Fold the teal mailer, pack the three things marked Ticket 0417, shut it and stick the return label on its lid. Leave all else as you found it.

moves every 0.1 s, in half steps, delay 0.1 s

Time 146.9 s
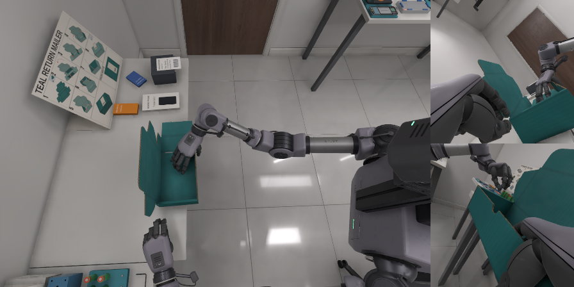C566 R479718325490595472441471425096t515492623i526606624m505606625r484606621l461601604e571695335 L457694260480564575524577441000t516459622i521446624m505445624r489460565l473462559e545709201

Rm499483503 L445502513504488501500t501491497i500505499m500504498r500500497l500500498
Rm499483503 L461502522t500503501i500499501m500498501r500500501l500500501
Rm499483503 L481500533498498500500
Rm499483503 L498500537498502500500i500497501
Rt500501500m499483503 L508502535500504500500m500499500
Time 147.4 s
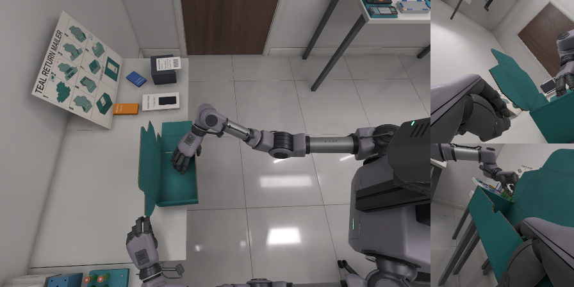C566 R479717325490595472441471425096t515492623i526606624m505606625r484606621l461601604e571695335 L446694266475561575527579445003t515462624i521444625m505443625r489460566l473463560e540704209

Rm499483503 L518502525500500500500
Rm499483503 L532502509498494502500
Rm499484503 L543502501497490505500
Rm499484503 L547504505497484505500
Rm499484503 L547504513497480507500
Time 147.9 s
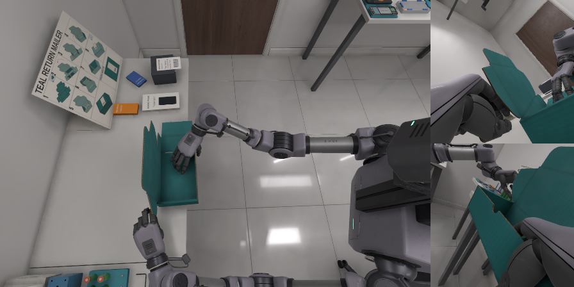C566 R479717325490595472441471425096t515493623i526606624m505606625r484606621l461601604e571695335 L453694270471562573527578444005t515463624i521443625m505443625r489460566l473462560e547714210

Rm499484503 L542502524497480507500
Rt501500500m499484503 L535500531499482504500
Rm499484503 L526500534500484502500
Rm499484503 L518502536500486500500
Rm499484503 L509502533500484500500
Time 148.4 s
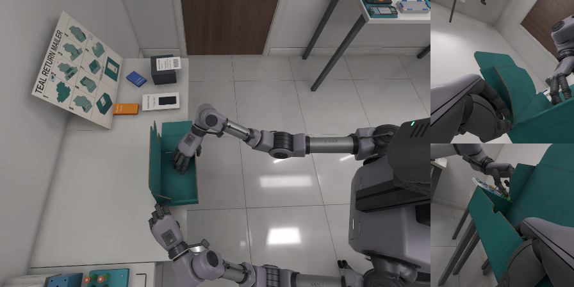C566 R479717325490595471441471425096t516493623i526606624m505606625r484606621l461601604e571695335 L460694276456561566534579449004t515463624i521445625m505443625r489460566l473462560e557725219

Rm499484503 L503502530500484500500i500497501
Rt499500500m499484503 L499502529500486498500i500496501
Rm499484503 L496502523500488498500i500496501
Rt499500500m499484503 L498502514i500497501
Rm499484503 Lm500496502
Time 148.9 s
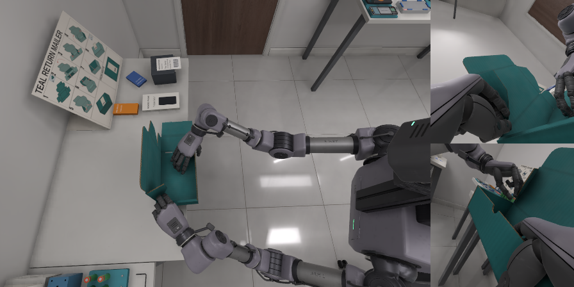C566 R479717325490595472441471425096t516492623i526606624m505606625r484606621l461601604e571695335 L460693282448561560540579454004t515463624i521443625m505446624r489460566l473462560e560727230

Rm499484502
Rm499484502 L500502502m500496502
Rm499484502 Li500499500
Rm499484503 Lm500496502
Rm499484503
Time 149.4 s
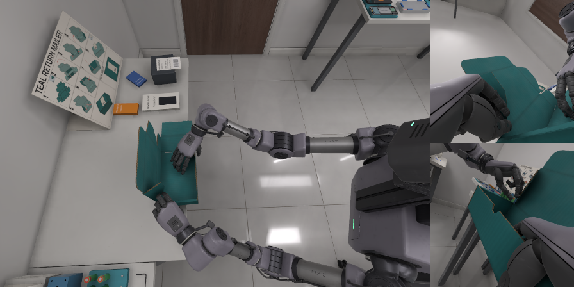C566 R479718325490595472441471425096t516492623i526606624m505606625r484606621l461601604e571695335 L460693283448561560541579454005t515463624i521442626m505445625r489460566l473462560e560727230

Rm499484503 Li500501500m500496501
Rm499484503 Lm500496501
Rm499484503 Lm500495501
Rm499484503 L507502491500508500500t500504500i500497500m500491501
Rm499484503 L514502475498516500500t500507500i501493500m500486501
Rm499484503 L529496469498514498500t500510500i501490500m500483500
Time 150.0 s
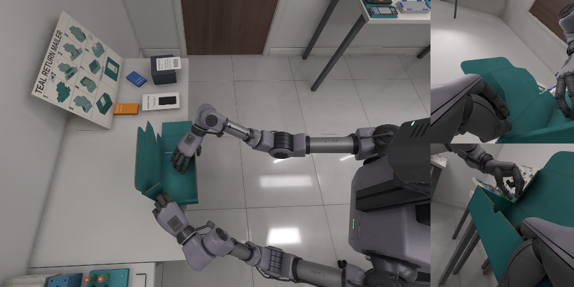C566 R479718325490595472441471425096t516492623i526606624m505607625r484606621l461601604e571695335 L461693282450561561539579453010t515465624i521441626m505440625r489460566l473462560e559727225

Rm499484503 L545490477497506496500t500509500i501491500m500484500
R512522496506504489500m499484503 L557486487497502496500
R515506494506512487500m499484503 L559482489495500497500
R513478490506514489500t500499500m499484503 L557472491495500497500m500499500
R509450494505510491500t500496500m499486502 L554462497495500497500m500503500
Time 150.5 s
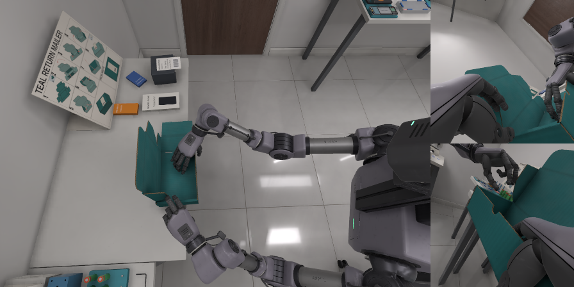C566 R480716324491596473436473428096t515492623i526606624m505601627r484606621l461601604e571698332 L473689276454564561538577449034t515475624i522431626m505422625r489460566l473462560e563731221

R504424499m499500500 L559460499495500497500m500507500
R499412504m500512498 L564464494m500507500
R503414516502496502500m500514497 L551478490498502498500m500505500
R512426535503494504500 L525494492
R518444564503490506500m500504499
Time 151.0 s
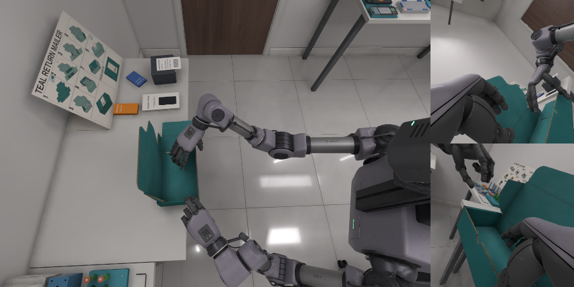C566 R481696326492597475435476428096t515488623i526606624m505604626r484606621l461601604e568688335 L488681275455567560540575447030t515476624i522431626m505430625r489460566l473462560e565732222

R524466587503486508500
R528478601504484510500
R530482598504484510500
R521486569503488508500
R509494531
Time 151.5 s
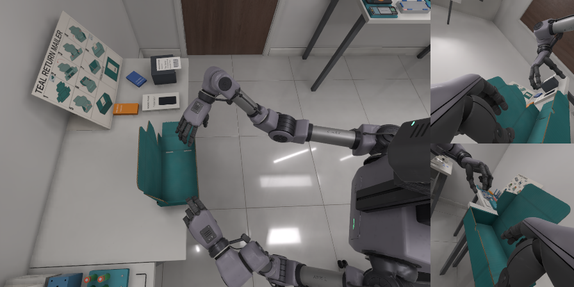C566 R488688349487597477446474420096t515488623i526606624m505606625r484606621l461601604e570681351 L488681275456567560540575446030t515476624i522431626m505430625r489460566l473462560e565732222

hold
hold
hold
L500500502
hold
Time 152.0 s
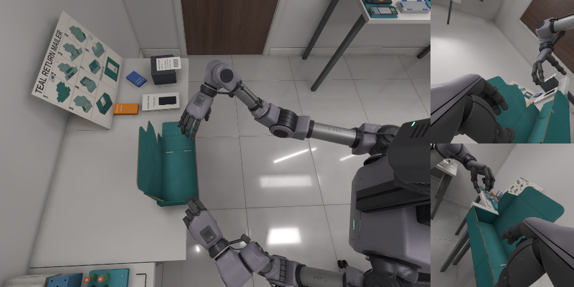C566 R488687351487596477447474419096t515488623i526606624m505606625r484606621l461601604e570681352 L488681275456567560540575446030t515476624i522431626m505430625r489460566l473462560e565732222

R496500501 L499498504
L499498504
L498498502
R500500500
hold
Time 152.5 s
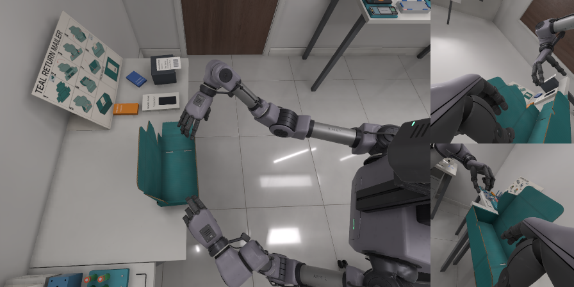C566 R488687351487597477447474419096t515488623i526606624m505606625r484606621l461601604e570680352 L487681276455567560540575447030t515476624i522431626m505430625r489460566l473462560e565732223

hold
R500496500 L500498500
R500486500e500486500 L500488500e500486502
R500474500e500474500 L500474500e500474502
R500464500e500462500 L500462500e500462502
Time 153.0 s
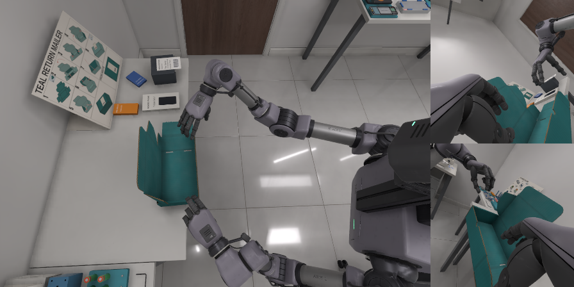C566 R488685351487597477447474419096t515488623i526606624m505606625r484606621l461601604e570678352 L487679275455567560540575446030t515476624i522431626m505430625r489460566l473462560e564729224

R500456500e500456500 L500456500e498456502
R500446500e498448500 L500446500e492450503
R500448500e498450500 L500450500e494452503
R498458500e500458500 L498458500e498458502
R500460500e500458500 L500460500e500458502
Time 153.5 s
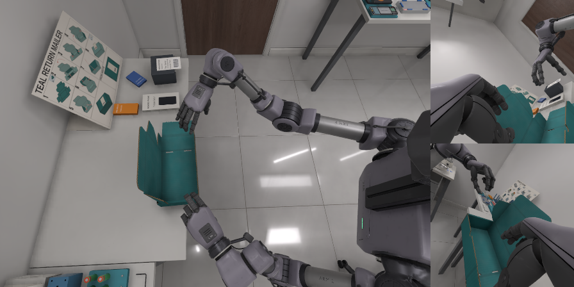C566 R488673351487597478447474419096t515488623i526606624m505606625r484606621l461601604e570665352 L487667275456567560540574446030t515476624i522431626m505430625r489460566l473462560e563717224

R500458500e500458500 L500458500e500456502
R500460500e500460500 L500460500e502458500
R500460500e500458500 L500458500e500458500
R500458500e500458500 L500458500e500458500
R500456500e500456500 L500456500e498456502
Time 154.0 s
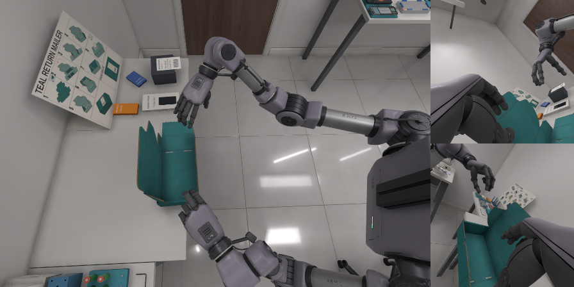C566 R488662351487597477447474419096t515488623i526606624m505606625r484606621l461601604e570654352 L487655275456567560540575446030t515476624i522431626m505430625r489460566l473462560e563706224

R500458500e500458500 L500458500e500458500
R500460500e500458500 L500458500e500458500
R500460500e500460500 L500460500e500458500
R500460500e500460500 L500460500e500460500
R500460500e500460500 L500462500e500460500
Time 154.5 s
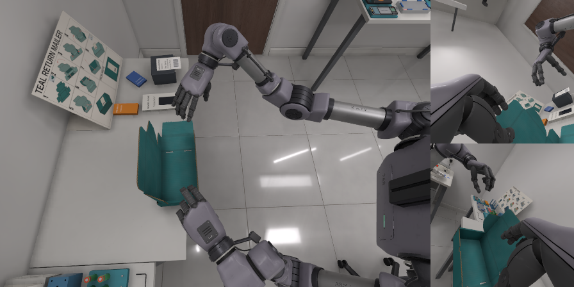C566 R488650351487597477447474419096t515488623i526606624m505606625r484606621l461601604e570643352 L487644275456567560540574446030t515476624i522431626m505430625r489460566l473462560e563695224

R500462500e500460500 L500462500e502460500
R500464500e502462500 L500464500e504460499
R500474500e502470500 L500474500e508468499
R500484500 L500486500e506480499
hold
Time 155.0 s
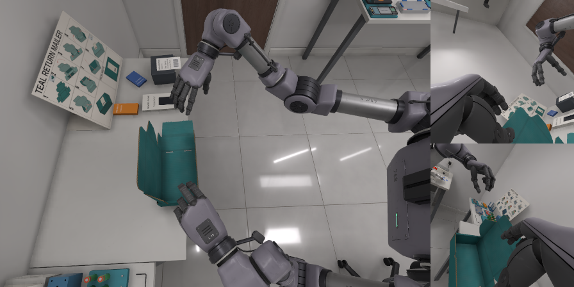C566 R488642351487596477447474419096t515488623i526606624m505606625r484606621l461601604e570635352 L487635276455567560540575446030t515476624i522431626m505430625r489460566l473462560e565686224

hold
hold
hold
hold
B501498502
B505491509
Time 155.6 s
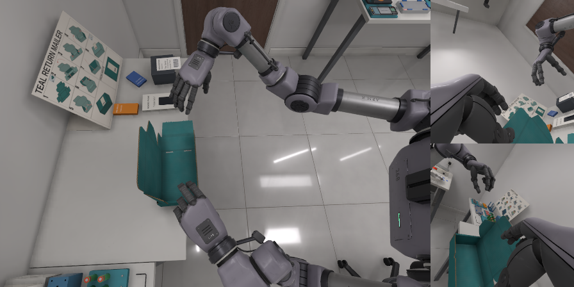C566 R488642351487597477447474419096t515488623i526606624m505606625r484606621l461601604e570635352 L487635275455567560540574446030t515476624i522431626m505430625r489460566l473462560e565686224

B510482519
R499498504 B516472529
B521463539
B525456546
B529450553
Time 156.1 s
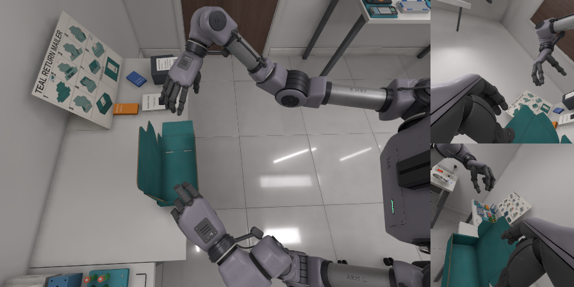C566 R477642350489597476455474414096t515488623i526606624m505606625r484606621l461601604e557635361 L484635275450567555545575451030t515476624i522431626m505430625r489460566l473462560e566686232

B533446558
B536442562
L498498500 B536442562
B535442563
B534444561
